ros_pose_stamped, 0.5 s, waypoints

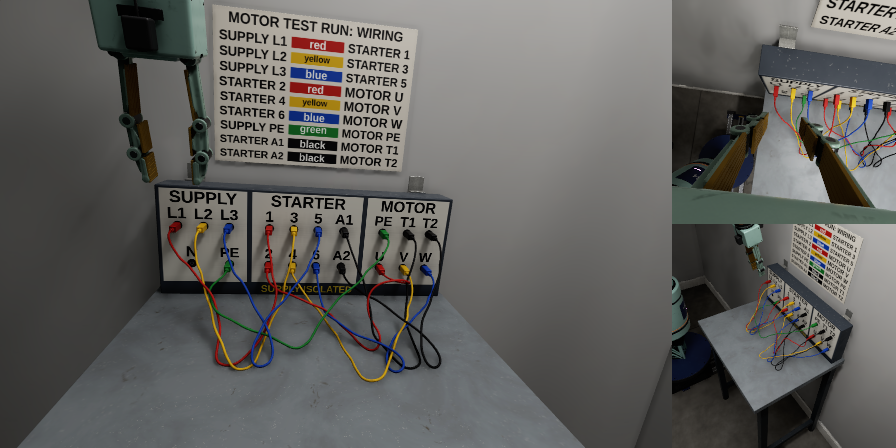R 605 -207 276, 22 10 -97, 41 -91 0, 63. Base. Camera 155 -617 337, 93 27 -24, 29 -95 7
pose: {position: {x: 0.6045, y: -0.2067, z: 0.2764}, orientation: {x: -0.971, y: -0.207, z: -0.118, w: 0.024}}
gripper: {position: 0.0632}
base: {forward: 0.0000, left: 0.0000, turn_left: 0.000}

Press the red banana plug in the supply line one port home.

pose: {position: {x: 0.5442, y: -0.2827, z: 0.3193}, orientation: {x: -0.975, y: -0.209, z: -0.072, w: 0.014}}
gripper: {position: 0.0803}
base: {forward: 0.0001, left: 0.0001, turn_left: 0.001}
